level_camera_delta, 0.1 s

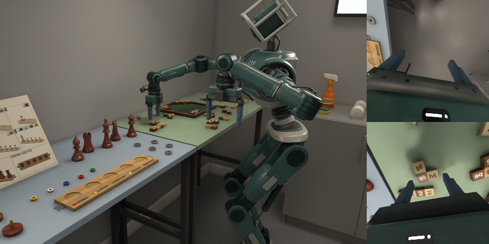R -150 524 1710, 0 100 -1, 41 1 91, 73. L 152 360 1145, 0 100 -1, 83 0 -55, 110. Base. Camera 1373, 1 31 95, 100 -2 0

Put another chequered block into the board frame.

R501514499 L500500500 B500500500
